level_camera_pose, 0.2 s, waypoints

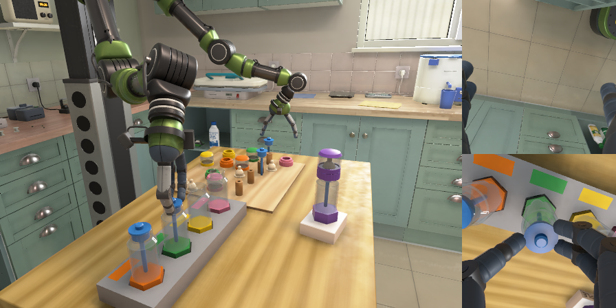R -113 262 496, -2 100 3, 3 -3 100, 28, tips 0 -22 145, 12 23 147, -12 22 146. L 203 367 1299, 0 100 0, -96 0 26, 126, tips 0 75 145, 12 -74 147, -12 -74 147. Base. Camera 1262, -1 33 94, 100 2 0
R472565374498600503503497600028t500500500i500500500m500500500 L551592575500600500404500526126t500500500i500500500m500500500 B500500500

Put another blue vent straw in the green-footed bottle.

R472565374499600503503497600030t500498500i500502500m500502500 B499500500
